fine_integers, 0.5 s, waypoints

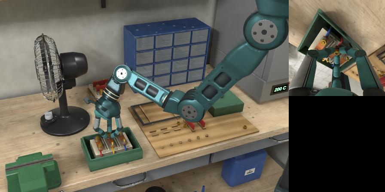R 528 127 77, 0 0 -100, -39 -92 0, 15, tips 0 -16 152, 14 8 152, -13 8 151. Base. Camera -112 836 833, 48 -70 -53, -82 -57 2
52795,12715,7694,30771,-6164,-67,1517,0,-1583,15216,1416,818,15167,-1340,773,15132,0,0,0

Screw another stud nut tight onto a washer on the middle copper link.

52936,12840,7699,30906,5467,14,1457,0,-1683,15216,1446,819,15180,-1059,627,15249,37,1,-1
